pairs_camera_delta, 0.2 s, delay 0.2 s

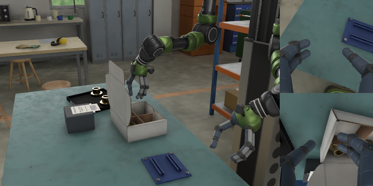R -20 5 1291, -15 98 13, 66 19 -72, 42, tips 0 -30 145, 12 29 147, -12 29 147. L 252 169 840, -58 81 -10, -57 -32 76, 62, tips 0 40 145, 12 -39 147, -12 -39 147. Base. Camera 562, -1 -93 -36

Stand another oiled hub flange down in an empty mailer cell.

R: position x=-1 y=+3 z=-5 rotation rx=+0.2 ry=+0.0 rz=+0.0 grip=+1 thumb thumb_x=+0 thumb_y=+0 thumb_z=+0 index index_x=+0 index_y=+0 index_z=+0 middle middle_x=+0 middle_y=+0 middle_z=+0 | L: position x=-1 y=+5 z=-4 rotation rx=+0.1 ry=+0.0 rz=+0.0 grip=+1 thumb thumb_x=+0 thumb_y=+0 thumb_z=+0 index index_x=+0 index_y=+0 index_z=+0 middle middle_x=+0 middle_y=+0 middle_z=+0 | base forward=-17 left=-9 turn_left=-2.8
